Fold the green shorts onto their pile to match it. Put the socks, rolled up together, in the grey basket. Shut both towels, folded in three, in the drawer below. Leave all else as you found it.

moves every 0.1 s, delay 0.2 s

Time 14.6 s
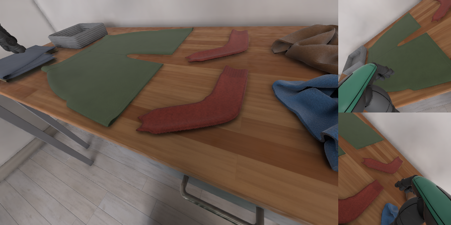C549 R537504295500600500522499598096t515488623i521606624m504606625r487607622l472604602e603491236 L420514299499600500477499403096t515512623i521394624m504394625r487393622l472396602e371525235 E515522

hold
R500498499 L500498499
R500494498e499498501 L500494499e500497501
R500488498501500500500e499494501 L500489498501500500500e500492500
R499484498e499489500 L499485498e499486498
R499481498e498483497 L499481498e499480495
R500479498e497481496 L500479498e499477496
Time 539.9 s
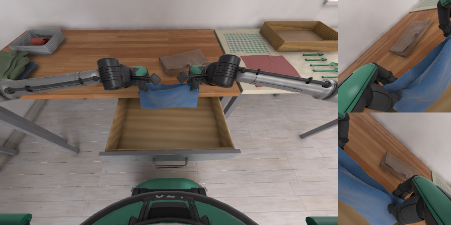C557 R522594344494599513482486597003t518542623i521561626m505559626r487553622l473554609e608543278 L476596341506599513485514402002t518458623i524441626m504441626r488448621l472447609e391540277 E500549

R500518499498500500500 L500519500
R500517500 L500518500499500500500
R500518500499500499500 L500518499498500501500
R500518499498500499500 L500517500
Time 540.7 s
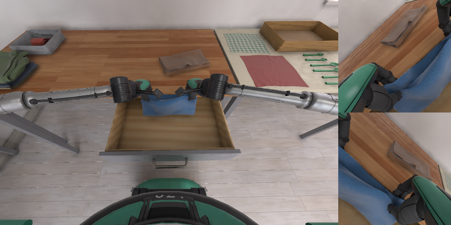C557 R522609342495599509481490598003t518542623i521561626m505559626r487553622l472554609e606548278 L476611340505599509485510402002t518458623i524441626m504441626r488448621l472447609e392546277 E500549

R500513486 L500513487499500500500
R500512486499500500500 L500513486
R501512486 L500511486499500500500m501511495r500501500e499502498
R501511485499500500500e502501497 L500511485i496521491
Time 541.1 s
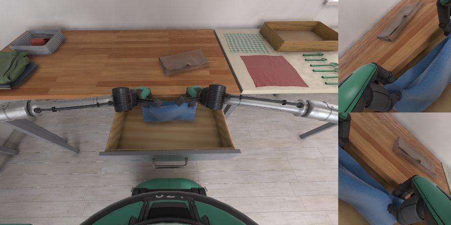C557 R522614338495600508481491598003t518542623i521561626m505559626r487553622l473553609e607550277 L476616335505600508485509402002t518458623i523441626m503442626r488448621l472447609e392549276 E500549

R500511485 L500510485
R500510485499500499500 L500511485499500501500
R500511485 L500512486498500501500
R500511487499500500500 L501512486
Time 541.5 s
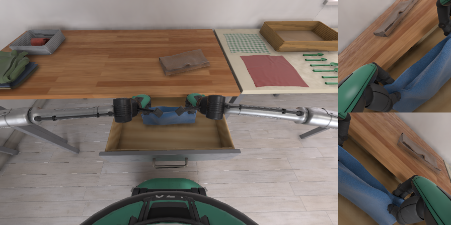C557 R522619332495600507481492598003t518542623i521561626m505559626r487553622l473553609e608552275 L476621329505600507485508401002t515458623i516441626m503442626r488449621l472447609e391550275 E500549

R500513487498500500500 L501512487499500500500
R500513486 L500513487499500500500
R500513486498500500500 L500513487498500500500
R501512487 L500513487
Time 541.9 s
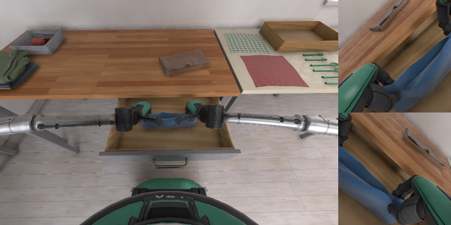C557 R522624326496600505481494598003t518542623i521561626m505559626r487553622l473553609e608554273 L476626323504600505485506401002t515458623i516441626m503442626r488449621l472447609e391553273 E500549

R500513488498500499500 L500513488499500500500
R500514488 L500514488498500500500
R500514488498500500500 L500514488
R500513488 L500513488498500501500e502504501
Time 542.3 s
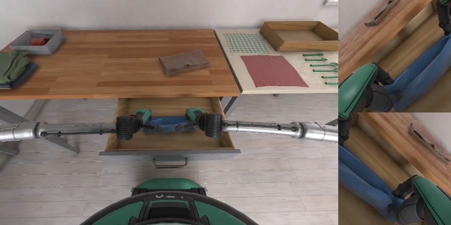C557 R522630320496600503481497598003t518541623i521561626m505559626r487553622l473553609e608557271 L476632318504600503485504401002t515458623i516441626m503442626r488449621l472447609e391556272 E500549

R501512490499500500500e499503500 L500512489e503503501
R501511491499500499500 L500511492499500500500
R500508494 L500508494499500500500
R500506495499500500500 L500506495
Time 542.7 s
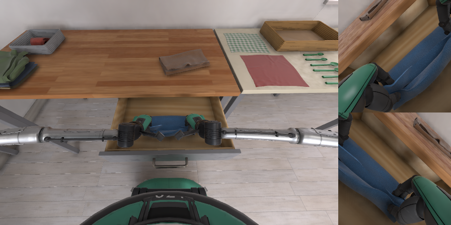C557 R523636316496600501481499598003t518541623i521561626m505559626r487553622l473553609e608559270 L476637313504600501485501401002t515458623i516441626m503442625r488449621l472447609e392557271 E500549

R500502497499500500500
hold
L500500500
hold
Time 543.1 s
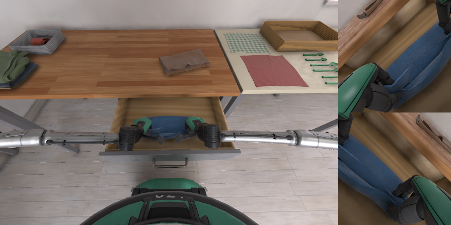C557 R522638314497600499481500598003t518541623i521561626m505559626r487553622l473553609e608560270 L476640311504600500485500401002t515458623i516441626m503442625r488449621l472447609e392559271 E500549

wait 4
R501500500 L501500500
hold
R501500500
hold
hold
hold
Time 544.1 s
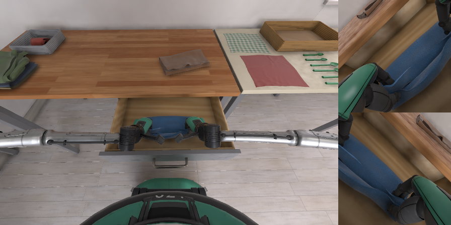C557 R523638314497600499481500598003t518541623i521561626m505559626r487553622l473553609e608560270 L476640311504600500485500401002t515458623i516441626m503442625r488449621l472447609e393559271 E500549

L500500499
R500501499 L500501499
R500502498 L500502499499500500500
R500503498 L500502498
R500503498499500500500 L500503498
R500504497 L500504497
R500504497 L500504497
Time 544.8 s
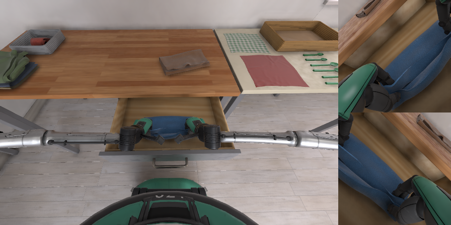C557 R523639313497600500481500598003t518541623i521561626m505559626r487553622l473553609e608560270 L476641311504600499485500401002t515458623i516441626m503442625r488449621l472447609e393559271 E500549

R500504497 L500504497499500500500
R500504497499500500500 L500504498
R500504497 L500504498
R500504498 L500503497
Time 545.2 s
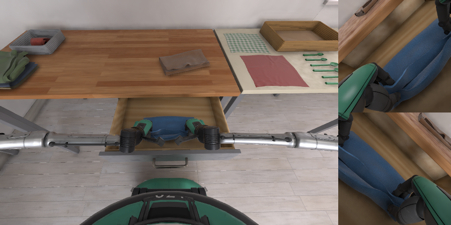C557 R523641312497600499481501598003t518541623i521561626m505559626r487553622l473553609e607561270 L476643310504600498485499401002t515458623i516441626m503442625r488449621l472447609e393560271 E500549

R500503498 L500503498499499500500
R500502499 L500503498
R500501499
R500501499
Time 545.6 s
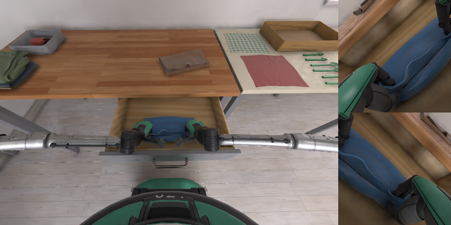C557 R523642311497600498481501598003t518541623i521561626m505559626r487553622l473553609e607562269 L477644309504600498485498401002t515458623i516441626m503442625r488449621l472447609e394561270 E500549

hold
hold
hold
R500499499499500500500t501525488i499480493m500490496l500501500 L500501498499501501500t504474488i503519493m501509496r500499500
R501499498498500499500t499513495i499488496m500495498r500503500l500504500 L499501497t502487495i503513496m501505498r500496500l500496500
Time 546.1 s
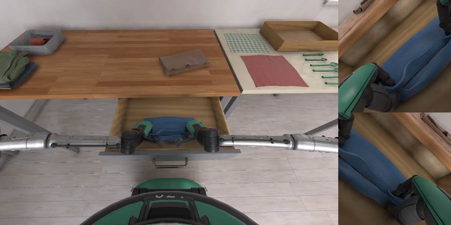C557 R523642311497600498481501598003t518541623i521561626m505559626r487553622l473553609e607562269 L477644309504600498485498401002t515458623i516441626m503442625r488449621l472447609e394561270 E500549

R501498497498500499500t498497500i499498499m499501499r500508500l499509500 L499500496498500501500t500504500i503501499m501498499r500492500l501493500
R500498496498500500500t497494501i499499499m499501499r500506499l500506500 L500500496t499506501i502500499m500499499l500494500
R500498497498500500500t497487501i499505499m500506499r500508499l501507500 L501499496498500500500t499512501i503494500m500494500r500491500l500493500
R500498497t497492501i500501499m500502500r500503500l500503500 L500499496498501500500t498507501i502497500m500497500r500496500
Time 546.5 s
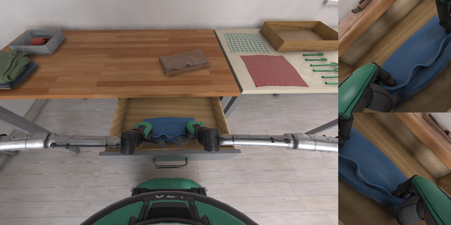C557 R523642310498600495481504598007t517538623i521561626m504560626r487558622l472559609e607561269 L476644307502600496485496401006t516462624i519441626m504441625r488444621l472442609e393561270 E500549

R500498497498500499500t498489500i500507499m500507500r500507500l500508500 L500498497498500500500t499511500i502492500m500492500r500492500l500492500
R500498496t500498500i500502500m500502500r500503500l500504500 L500498496498500501500t499503500i501496500m500496500r500497500l500496500
R500498497498500500500t501495500i500507501m500507500r500507500l500508500 L500498496498500501500t500505500i501491500m500491500r500493500l500492500
R500498496498500500500t501499500i500503501m500502500r500503500l500504500 L500498497498500500500t501500500i499498500m500497500r500497500l500496500
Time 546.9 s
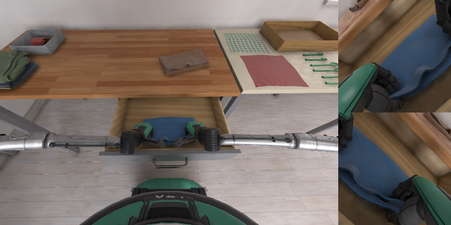C557 R523641308498600493481507598026t514526624i521566625m504566625r487566621l473567609e607561269 L476643305502600493485493401026t515474625i522434625m504433625r488435621l472433609e393561270 E500549

R500497496t500495500i500506500m500506500r500506500l500507500 L500498497t500505500i499495500m500495500r500493500l500493500
R500497496499500500500t500499500i500501500m500501500r500502500l500502500 L500498497499500500500t500502500i499499500m500499500r500497500l500497500
R500498497t500495500i500505500m500505500r500505500l500505500 L500497496t500505500i500496500m500496500r500494500l500494500
R500498498499500500500t500498500i500502500m500502500r500502500l500502500 L500497497499500500500t500502500i500499500m500499500r500498500l500498500
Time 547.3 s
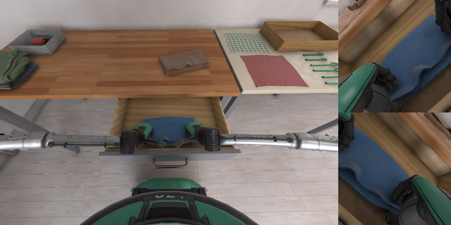C557 R523640306498600491481509598034t515523624i521571625m504571625r487571621l473574609e608560269 L476643304502600491485491402034t515477625i521429625m504428625r488429621l472427609e393560270 E500549

R500497497t500495500i500505500m500505500r500505500l500505500 L500497497t500505500i500496500m500496500r500495500l500495500
R499497497499500499500 L500497497499500500500
R499498498 Li500497500
hold
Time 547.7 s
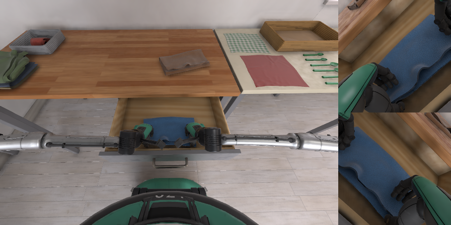C557 R523639305498599490481510598040t515519624i521575626m504575625r487575621l473577610e608560269 L476641303502599490485490402040t515481625i521426625m504425625r488425621l472423609e392560270 E500549

hold
hold
R500494501500500501500 L501494500e500495504
R500488501501500501500 L501488501501500500500
R500481503502500501500e504490501 L501480503502500500500
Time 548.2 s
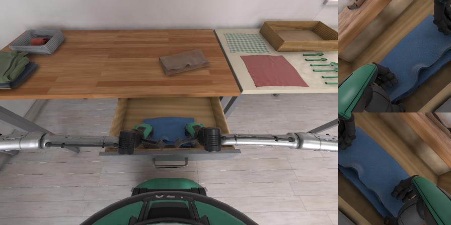C557 R523638305499599489481510598044t515518624i521576626m504576625r487577621l473579610e608560269 L476640302502599489485490402044t515482625i521424625m504424625r488423621l472421609e392559270 E500549

R500475505503500501500t500499500i500501500m500501500r500501500l500501500 L501474505503500500500t500501500i500499500m500499500r500499500l500499500
R500469509504500501500 L500468508504499500500
R500466512505500501500t500498500i500502500m500502500r500502500l500501500 L500466511504499499500t500502500i500498500m500498500r500498500l500498500
R500465516505499501500l500501500 L500465515505500499500r500499500
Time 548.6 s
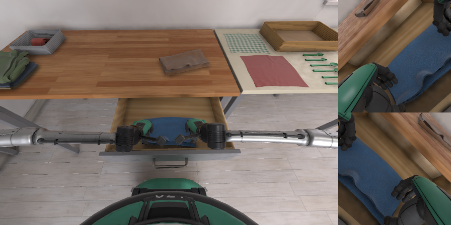C557 R523628308497600494481506598045t515517624i521577626m504577625r487577621l473580610e611556269 L477630305502600494485494401045t515483625i521423625m504423625r488422621l472420609e391555271 E500549

R500466519505499501500t500498500i500502500m500502500r500502500l500502500 L500466518505500499500t500502500i500498500m500498500r500498500l501498500
R500468522505500501500 L500468521505499499500e498486505
R500471523505500501500e501487506 L500470522505499499500
R501474526504499501500 L501473524505500500500
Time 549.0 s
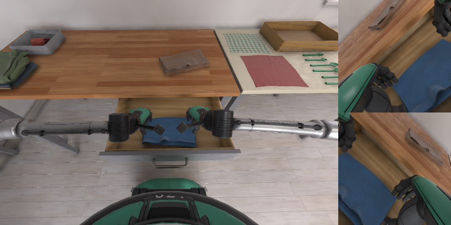C557 R523614316496600501480498598049t514515624i521579626m504579625r487579621l473581610e612551270 L477616313504600501486502401049t514485625i521421625m504421625r488420621l473418609e389550271 E500549

R502476528504499501500 L502475527504500500500
R503477531 L504477530503499499500
R505478533503500500500 L505478532503499499500
R507481535504499501500 L507480533504499500500
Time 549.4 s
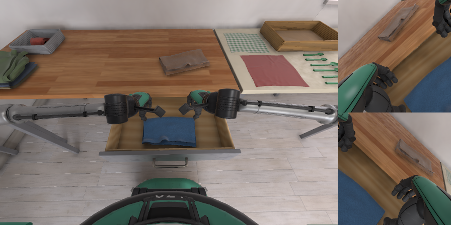C557 R523604326495600506479493598049t514515624i521579626m504579625r487579621l473582610e613546271 L477606323504600507486507401049t514485625i521421625m504421625r488420621l473418609e389546273 E500549

R508484535504499501500 L508483533504499500500e511494514
R510488533503500501500 L509488531503500499500e512494514
R510491531503500500500t501499500i500501500m500501500r500501500l500501500e498493504 L509491530503500499500t501501500i500499500m500499500e513496513
R512495530502499500500 L511494528502499500500
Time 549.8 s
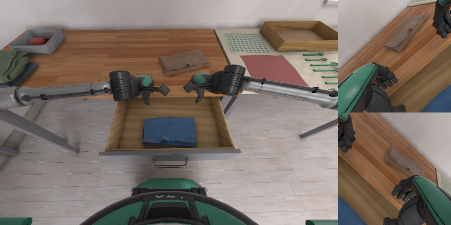C557 R526597341494599511478488597049t514515624i521579626m504579625r487579621l473582610e612543273 L480598337504599511488512401049t514485625i521421625m504421625r488420621l473418609e393544279 E500549

R514495529502499501500i500501500 L513495527502499500500r500499500l500499500
R517497528t500499500 L517496526t500501500
R519496528i500501500r500501500l500501500 L519496526502499500500t500501500i500499500m500499500
R521497528501500500500 L522496526
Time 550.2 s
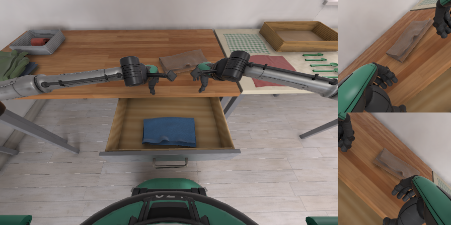C557 R532594355493599513477486596051t515514624i521580626m504580625r487580621l473583610e611541275 L486596351505599514488514402051t515486625i521420625m504420625r488420621l473417609e402544287 E500549

R523497527502499500500t500499500m500501500 L524496525t500501500r500499500l500499500e528499517
R526497526 L527496524502499499500e530498516
R529498526t500499500i500501500r500501500 L529497524t500501500i500499500e532500515
R531498525502500500500t500499500 L531498523e535500514
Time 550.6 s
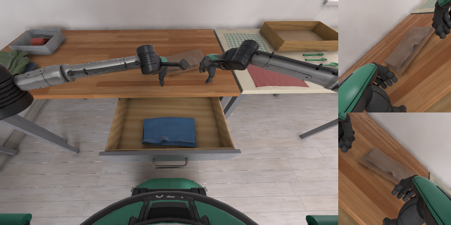C557 R540593366492599514476484596052t515513624i521580626m504580625r487581621l473584610e611541275 L495595360504599515489515402052t515487625i521420625m504419625r488419621l473417609e411544292 E500549

R532499525t500499500i500501500m500501500l500501500 L533498523502499500500t500501500m500499500r500499500
R535498524e500495501 L535497522
R535498523501499501500t500499500i500501500r500501500e499495502 L536498520t500501500l500499500
R534499520 L534499518502499500500
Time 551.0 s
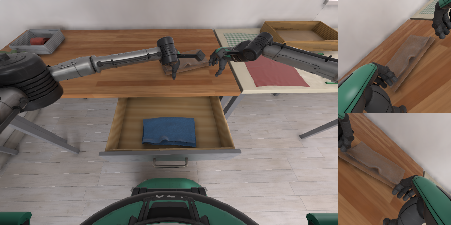C557 R556592378492598516476483596054t515512624i521581626m504581625r487582621l472584610e611539276 L511594372504599517491517402054t515488625i521419625m504419625r488418621l473416609e430543299 E500549

R530499517501500500500 L531499516
R524500513 L524500511
R516499509501500500500 L516499507
R508499504 L508499504
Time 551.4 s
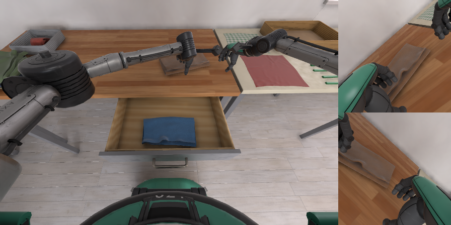C557 R567592386491598517476482595055t515512624i521582626m504582625r487582621l472585610e610538277 L523594378504598518492518402055t515488625i521419625m504418625r488418621l473415609e444543301 E500549

hold
hold
hold
B500499501
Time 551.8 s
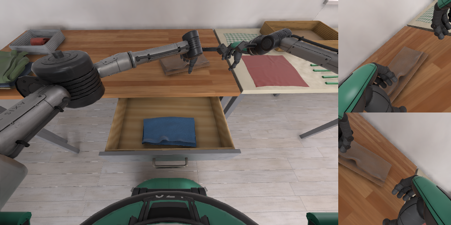C557 R570592387491598517476481595055t515512624i521582626m504582625r487583621l472585610e610539277 L526594380504598518492519402055t515488625i521419625m504418625r488418621l473415609e450543300 E500549

R500500500 B500492508
B500479522
B500467535
B500460543
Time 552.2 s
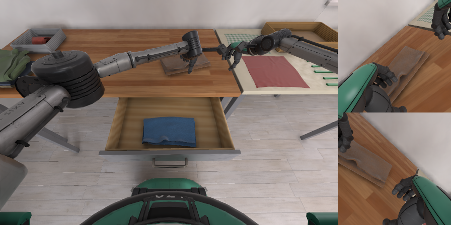C557 R571592388492598517475481595055t515512624i521582626m504582625r487583621l472585610e611539277 L526594380505598518492519402055t515488625i521419625m504418625r488418621l473415609e451543300 E500549

B500459543
B499465537
B499477525
hold
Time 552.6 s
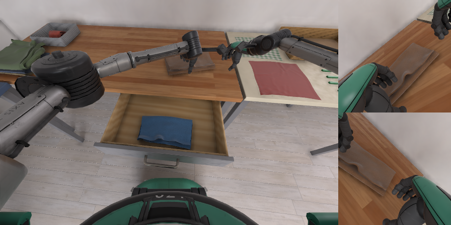C557 R570593387491598517476481595055t515512624i521582626m504582625r487583621l472585610e608539277 L526594380504598518492519402055t515488625i521419625m504418625r488418621l473415609e448543300 E500549

hold
hold
hold
hold
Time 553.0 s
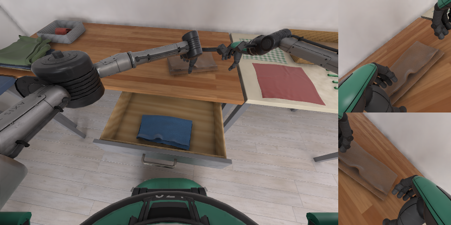C557 R571592387492598517475481595055t515512624i521582626m504582625r487583621l472585610e610539277 L526594380505598518492519402055t515488625i521419625m504418625r488418621l473415609e450543300 E500549

hold
hold
hold
R497499503 L496500502
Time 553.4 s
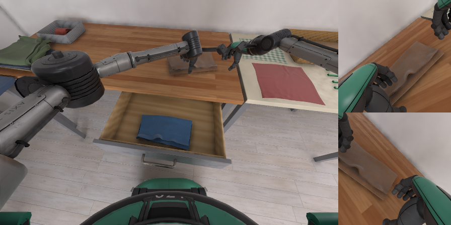C557 R570592387491598517476481595055t515512624i521582626m504582625r487583621l472585610e609539277 L526594380504598518492519402055t515488625i521419625m504418625r488418621l473415609e449543300 E500549

R495500507500499500500 L493500505499499500500
R491501512499499500500 L489501509
R489503516499499499500i500499500r500499500l500499500 L486502512499498500500
R486505518499498499500 L483505513499498499500
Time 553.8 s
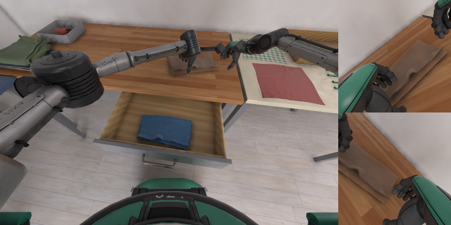C557 R568593390491598516475482595055t515512624i521582626m504582625r487583621l472585610e607539280 L523594382504598517493518402055t515488625i521419625m504418625r488418621l473415609e449544301 E500549

R486507518499497499500t500501500 L482507513498498499500l500501500
R486509517498498499500m500499500 L483509513498497500500
R487510515498498499500 L485510512499497500500
R488511513 L487512511499498500500
